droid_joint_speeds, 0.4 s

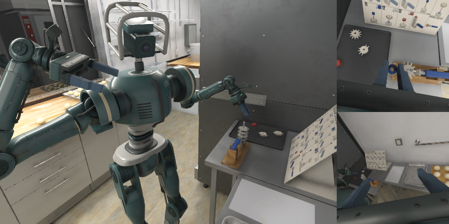R joints 43 78 42 134 -52 87 31, 230 -243 553, 67 64 -37, 67 -74 -8, 110. L joints -39 35 69 126 -112 87 -9, 262 543 193, 58 8 -81, 14 -99 0, 20. Torso joints 488. Base. Camera 721 -463 677, -68 60 -41, 68 73 -5

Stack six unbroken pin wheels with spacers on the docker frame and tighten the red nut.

[0.00, 0.00, 0.00, 0.00, 0.00, 0.00, 0.00, 0.00, 0.02, 0.04, -0.15, 0.22, 0.10, 0.02, -0.01, 1.00, 0.000, 0.000, 0.000, 0.000]
